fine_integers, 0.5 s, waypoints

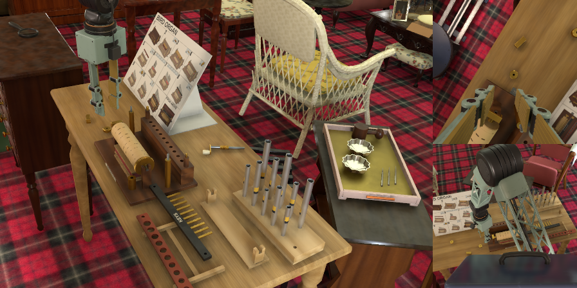R 668 215 908, 0 -1 -100, 91 41 0, 46. Camera 295 -1013 1648, 44 69 -57, 86 -50 7
66766,21499,90849,17075,26291,-87,4578

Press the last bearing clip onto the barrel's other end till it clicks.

65265,30388,86110,8088,30325,88,4578
